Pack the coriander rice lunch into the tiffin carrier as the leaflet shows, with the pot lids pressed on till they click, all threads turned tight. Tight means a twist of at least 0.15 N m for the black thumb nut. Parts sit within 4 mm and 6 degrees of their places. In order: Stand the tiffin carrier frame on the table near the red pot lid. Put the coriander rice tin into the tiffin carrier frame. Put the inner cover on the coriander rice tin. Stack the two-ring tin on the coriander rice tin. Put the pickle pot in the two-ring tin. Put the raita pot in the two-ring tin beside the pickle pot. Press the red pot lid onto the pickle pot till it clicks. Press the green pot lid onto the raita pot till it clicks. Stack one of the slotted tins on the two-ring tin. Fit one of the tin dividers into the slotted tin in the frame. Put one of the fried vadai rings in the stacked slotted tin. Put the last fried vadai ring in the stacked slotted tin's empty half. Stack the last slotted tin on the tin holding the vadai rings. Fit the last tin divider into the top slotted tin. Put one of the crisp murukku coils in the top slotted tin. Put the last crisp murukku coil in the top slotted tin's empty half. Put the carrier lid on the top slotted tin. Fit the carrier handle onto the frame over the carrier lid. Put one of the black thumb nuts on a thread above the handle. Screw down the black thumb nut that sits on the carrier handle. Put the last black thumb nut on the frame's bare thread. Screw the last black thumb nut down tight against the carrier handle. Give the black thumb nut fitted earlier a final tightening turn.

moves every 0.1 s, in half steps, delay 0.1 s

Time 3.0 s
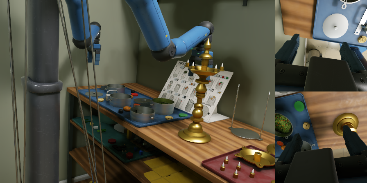C514 R579560573500600500559500419094e527525518 L432572693500600500558500419094e428529615

hold
R490504502 L500502506503498497500
R473510506501500499500 L501506517507494495500
R464514507503500497500 L500508527510492495500
R461514508503500497500 L500508533511490494460
R449522502 L502508534511490491460
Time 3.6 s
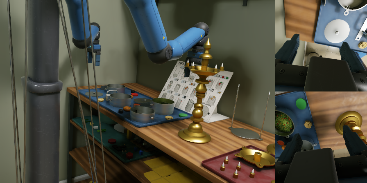C514 R572563575501600502559500419094e522528516 L432574698504600506563503422080e427529616

R432532495501500499500 L503510532511490491460
R423542481500500500500 L501508528512490492471
R422548464497500503500 L501506525511492494500
R427550447496500504500 L501504517507496495500
R433550437496500504500 L499500507503498497500
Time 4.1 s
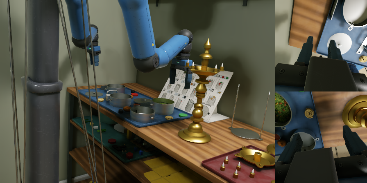C514 R554573569501600501559500419094e511536508 L432576705509598515569505427036e426528617

R441550431
R448550426499500501500
R451550423
R452550422
R455550419
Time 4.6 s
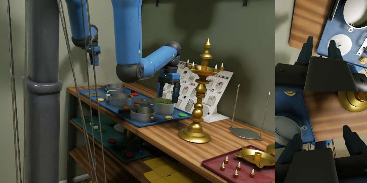C514 R538589547499600499559500419094e493544483 L432576706510598516569504428036e426528617

R458548419
R458548419
R458548419
R458548418
R459548417
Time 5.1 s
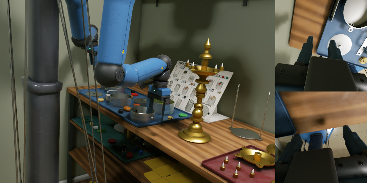C514 R526602525499600499558500419094e477543463 L432576706510598516569504428036e426528617

R459548417
R459548420501500499500
R461546421
R462544425
R469536439
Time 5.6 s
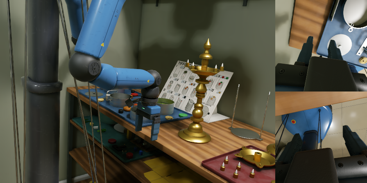C514 R515615503500600500558500419094e459535450 L432576706510598516569504428036e426528617

R477526454
R484520464
R486518468
R489512479
R495504490
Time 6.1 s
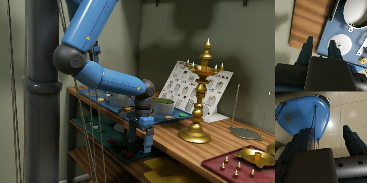C514 R510621493500600500558500419094e451532450 L432576706510598516569504428036e426528617

hold
hold
hold
B500500498
B498501493
B496501485
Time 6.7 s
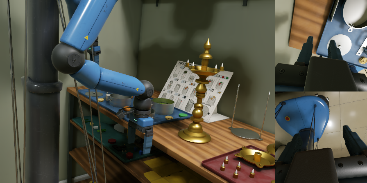C514 R510621492500600500558500418094e450532450 L434576706510598515568505427036e426528617

B495502478
B494503471
B492504463
B490504456
B488505451
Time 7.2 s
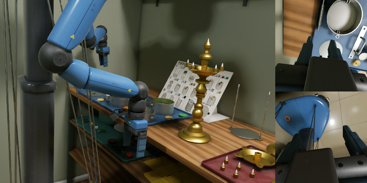C514 R503621483500600500547500412094e438532448 L454576704512598514559504419036e435528617

B487505445
B487506439
B486507434
B484507430
B483507427
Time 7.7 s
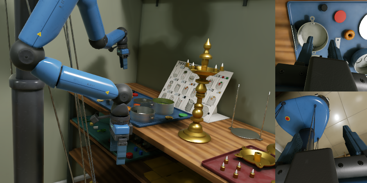C514 R487621468500600500525500403094e415532449 L491576694515598511538505408036e453528614

B483508423
B482509420
B482509419
B482509419
B482509418
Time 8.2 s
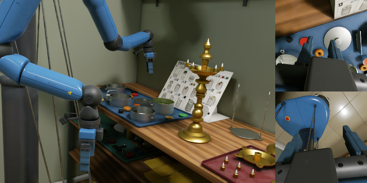C514 R464621456500600500498500400094e393532456 L530576673517598507512505401036e469528607

B482508417
B482508418
R500500500 L500500498 B482508420
B482508423
B483508425
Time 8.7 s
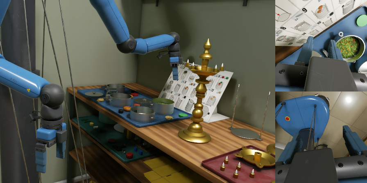C514 R433621449500600500464500407094e364532476 L567576632518598500478505403036e490528589

B484508429
B485507433
B487506438
B488506443
B488505449
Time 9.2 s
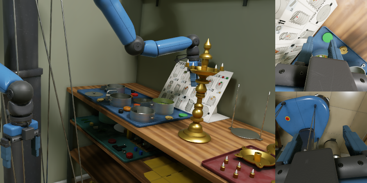C514 R410621452500600500442500418094e349532495 L585576595518598496454505411036e499528573

B489504455
B492504461
B493503468
B494502476
B496501483
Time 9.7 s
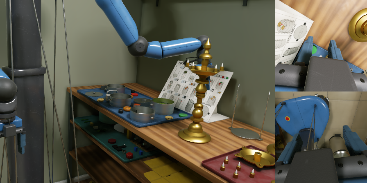C514 R398621456500600500432500427094e344532505 L591576575517598493443505418036e502528564

B498501490
hold
hold
hold
L513496500496496495500
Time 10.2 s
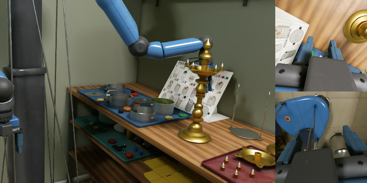C514 R396621457500600500430500428094e343532508 L591576571517598493441505419036e503528562

L528490501494492489500
L536488500493490488500
L537488499492488486500
L543486500491488485500
L547484499489486483500
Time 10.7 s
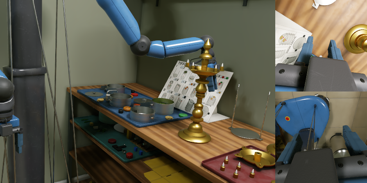C514 R396621457500600500430500428094e343532508 L601573571529595488450505414036e506526563

L548484501488486484500
L546484500488488484500
L543484500488488484500
L538486501489490486500
L533488500491492489500
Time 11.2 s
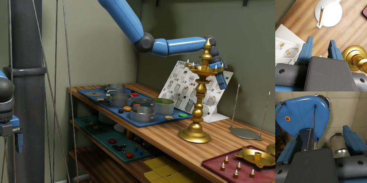C514 R396621457500600500430500428094e343532508 L613569571544588482461501408036e509522565

L526490500493492490500
L516492501
hold
hold
hold
hold
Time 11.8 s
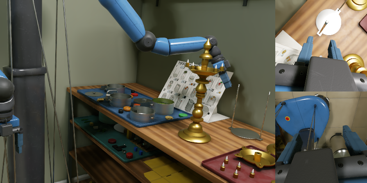C514 R396621457500600500430500428094e343532508 L617568571548585481464500407036e510521566

hold
L499500498
hold
L500500497
hold
L500500500
E502500
E518498
E547494
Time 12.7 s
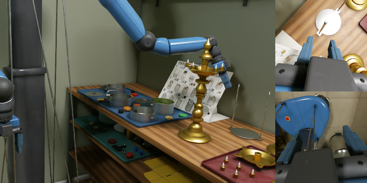C514 R396621457500600500430500428094e343532508 L617568570548585481464500407036e510521565

E580489
E607485
E620484
E615484
E594487
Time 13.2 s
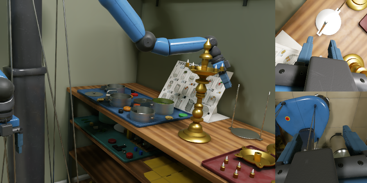C514 R396621457500600500430500428094e343532508 L617568570548585481464500407036e510521565

E559492
hold
hold
hold
hold
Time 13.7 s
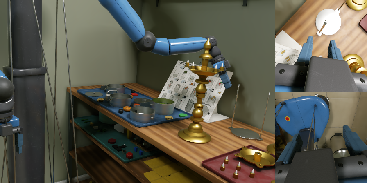C514 R396621457500600500430500428094e343532508 L617568570548585481464500407036e510521565

hold
hold
L519502492
L538508484500502498500
L544510482
L540510484
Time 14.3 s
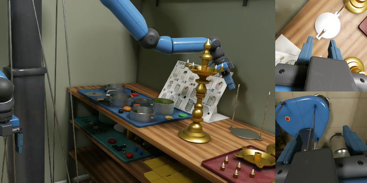C514 R396621457500600500430500428094e343532508 L623570568549585481463500407036e516516565

L538506484
L531504487
L517500494
hold
hold
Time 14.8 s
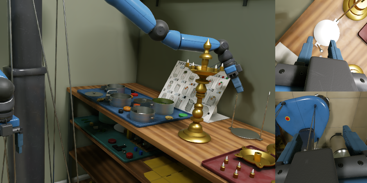C514 R396621457500600500430500428094e343532508 L630571565549585481463500407036e523508564

L500500500500500500464
hold
hold
hold
hold
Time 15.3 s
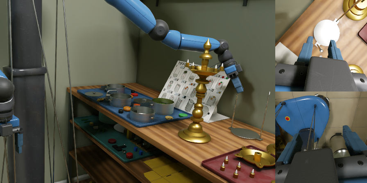C514 R396621457500600500430500428094e343532508 L630571565549585481463500407025e523508564

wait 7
L500498502
hold
hold
L500480502
L500464502
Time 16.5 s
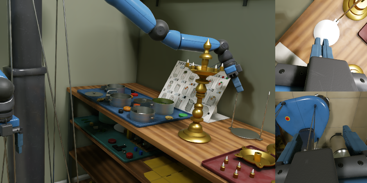C514 R396621457500600500430500428094e343532508 L630571565549585481463500407006e523508564

L500452500
L494450499
L486456503
L477464506
L463466510
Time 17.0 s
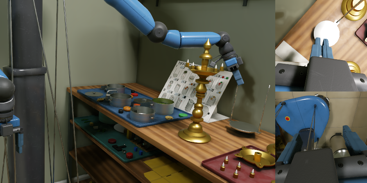C514 R396621457500600500430500428094e343532508 L628561566548586482463501407006e520512564

L452466515
L446468519
L442472518
L440476518
L440478520
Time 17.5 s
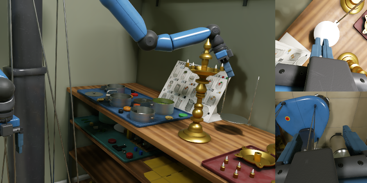C514 R396621457500600500430500428094e343532508 L615554571548586482463501407005e509523566

L442480518
L442482518
L440484520
L440484520
L440484520
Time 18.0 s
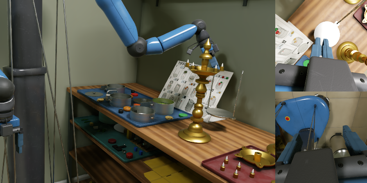C514 R396621457500600500430500428094e343532508 L598550576548586482463501407005e498530567

L440484518
L440484520
L440486520
L438486520
L438486518
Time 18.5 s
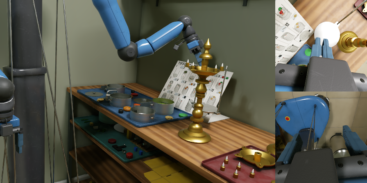C514 R396621457500600500430500428094e343532508 L582547582548586482463501407005e487536567

L440486518
L442486520
L450488517
L456490514
L463490510
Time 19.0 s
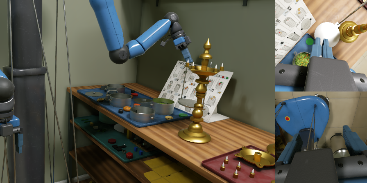C514 R396621457500600500430500428094e343532508 L568544586548586482463501407005e480538568

L465490511
L479492506
hold
L498496500
L498496500496500498500
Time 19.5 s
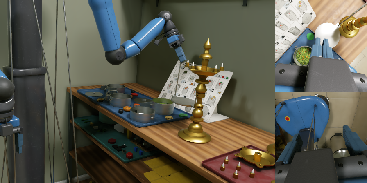C514 R396621457500600500430500428094e343532508 L561543588548586482463501407005e476540567

hold
L498494500496500498500
hold
hold
L498496498
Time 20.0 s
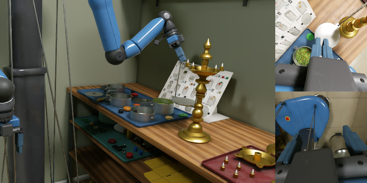C514 R396621457500600500430500428094e343532508 L561543589549585481463500407005e476540568

hold
hold
L498494498496500498500
hold
L498496498
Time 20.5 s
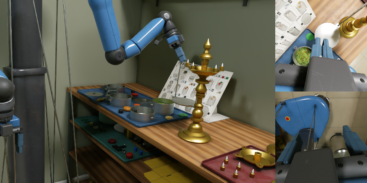C514 R396621457500600500430500428094e343532508 L561543588549585480463500407005e476540567

hold
hold
B498501503
B493504513
B486508527
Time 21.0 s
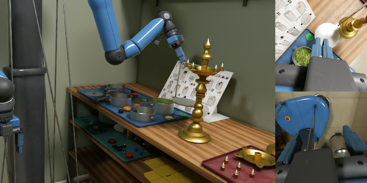C514 R396621457500600500431500428094e343532508 L561543589549585481463500407005e476540568

B478512541
B471515553
B466517562
B463518568
L494492500 B462519572
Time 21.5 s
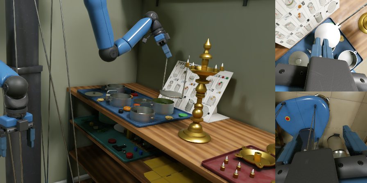C514 R404621474500600500446500416094e341532514 L541544635552585490482500402005e458540601

B462518572
B464517568
B467516563
B472515555
B477512543
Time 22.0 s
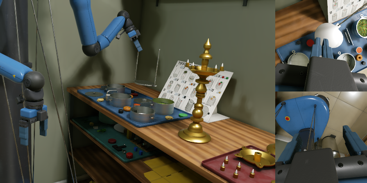C514 R409621497500600500469500405094e339532519 L500543688553585504508500400005e430540633

B484509529
B492504516
hold
L505494489498500499500
hold
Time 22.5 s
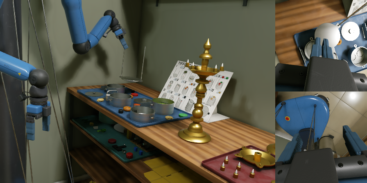C514 R409620504500600499476499403094e338532521 L485543701552585508515500401005e422540639

hold
hold
hold
hold
hold
